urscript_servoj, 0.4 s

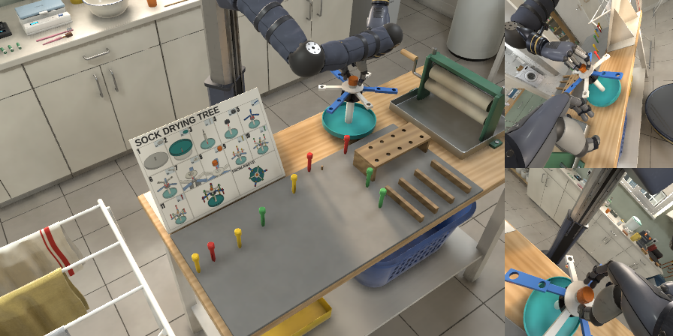R joints 62 27 -83 88 103 -86 -96, 405 -61 1060, 1 1 -100, -90 44 0, 38, tips 15 20 124, 24 74 126, 6 74 125, -10 40 66, -21 39 59. L joints 21 49 -39 115 74 -66 -38, 405 159 1061, 0 0 -100, -20 98 0, 35, tips 15 -22 124, 23 -72 125, 6 -72 125, -10 -40 66, -21 -39 60. Torso joints 936. Base. Camera 685 -1386 1984, -32 63 -71, 91 41 -5
servoj([1.0866, 0.4711, -1.4442, 1.5408, 1.7918, -1.4992, -1.6832]) # right
rq_move(153) # right
set_thumb([0.015, 0.020, 0.124]) # right
set_index([0.024, 0.074, 0.126]) # right
set_middle([0.006, 0.074, 0.125]) # right
set_ring([-0.010, 0.040, 0.066]) # right
set_little([-0.021, 0.039, 0.059]) # right
servoj([0.3679, 0.8628, -0.6723, 2.0115, 1.2834, -1.1578, -0.6642]) # left
rq_move(162) # left
set_thumb([0.015, -0.022, 0.124]) # left
set_index([0.023, -0.072, 0.125]) # left
set_middle([0.006, -0.072, 0.125]) # left
set_ring([-0.010, -0.040, 0.066]) # left
set_little([-0.021, -0.039, 0.060]) # left
set_torso([0.936])
set_base([0.000, 0.000, 0.0000])

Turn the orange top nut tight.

servoj([1.2296, 0.2558, -1.6579, 1.4287, 1.7462, -1.7824, -2.2774]) # right
rq_move(154) # right
set_thumb([0.015, 0.021, 0.124]) # right
set_index([0.024, 0.073, 0.126]) # right
set_ring([-0.010, 0.041, 0.065]) # right
set_thumb([0.014, -0.021, 0.124]) # left
set_base([0.000, 0.000, -0.0001])
